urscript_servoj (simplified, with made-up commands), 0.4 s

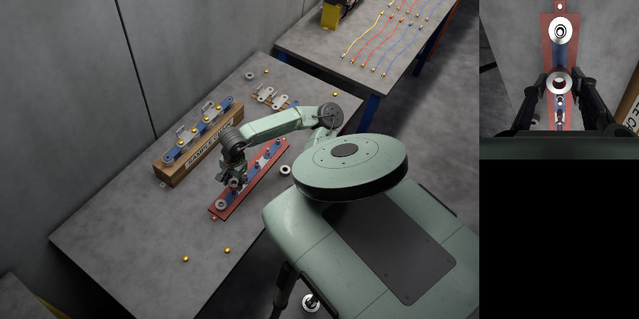R joints 59 105 -60 138 -58 98 -22, 491 72 96, 0 0 -100, 96 30 0, 42. Torso joints 596. Base. Camera -113 471 1259, 47 -33 -81, -58 -82 0
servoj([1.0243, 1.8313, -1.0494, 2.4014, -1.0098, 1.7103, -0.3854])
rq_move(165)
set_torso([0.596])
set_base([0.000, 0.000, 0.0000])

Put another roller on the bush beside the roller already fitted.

servoj([1.0219, 1.8163, -1.0875, 2.4204, -1.0464, 1.6903, -0.3799])
rq_move(185)
set_base([0.000, 0.000, -0.0002])
